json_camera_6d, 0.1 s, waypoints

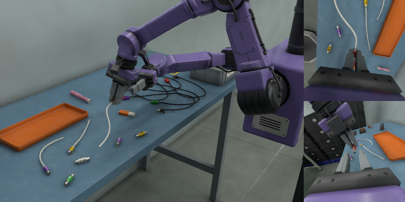R -80 -41 1344, -50 48 -72, -86 -15 49, 30. L -123 -6 1275, -29 88 38, -84 -43 35, 11. Camera 660, 5 -91 -42
{"right": {"position": [-0.080, -0.041, 1.344], "rotation": [-0.122, -0.864, -0.489, -0.859, -0.155, 0.489], "gripper": 0.030}, "left": {"position": [-0.123, -0.006, 1.275], "rotation": [-0.468, 0.220, -0.856, -0.835, -0.426, 0.347], "gripper": 0.011}}

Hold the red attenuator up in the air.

{"right": {"position": [-0.091, -0.029, 1.328], "rotation": [-0.118, -0.859, -0.498, -0.862, -0.161, 0.482], "gripper": 0.030}, "left": {"position": [-0.123, -0.005, 1.275], "rotation": [-0.466, 0.220, -0.857, -0.838, -0.422, 0.347], "gripper": 0.000}}
